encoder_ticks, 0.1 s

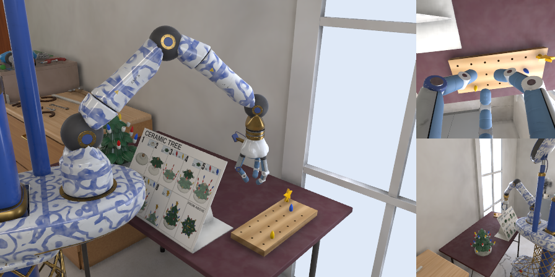R joints -6 42 -20 92 23 47 -11, 575 -60 921, 5 5 -100, 97 -24 4, 30, tips 0 -23 146, 20 11 147, -20 11 147. Torso joints 571. Base. Camera -26 -1046 1514, 38 85 -37, 92 -40 1
1977,2526,1815,3100,2308,2586,1927,30,0,-23,146,20,11,147,-20,11,147,571,0,0,2048

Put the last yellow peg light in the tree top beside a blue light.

2034,2595,1820,3031,2306,2593,1891,30,0,-23,146,20,11,147,-20,11,147,571,0,0,2048
